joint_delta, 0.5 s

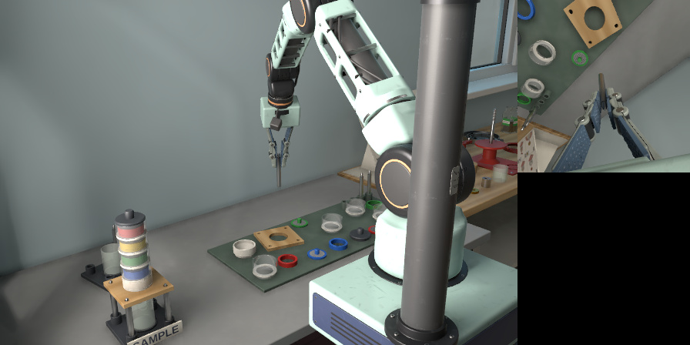R joints 6 43 -18 81 13 40 4, 659 -225 986, 28 -17 -95, 51 86 0, 11. Torso joints 388. Base. Camera -412 620 1436, 76 -55 -34, -60 -80 -3

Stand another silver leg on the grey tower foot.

R406481524527474490519497 B500500500
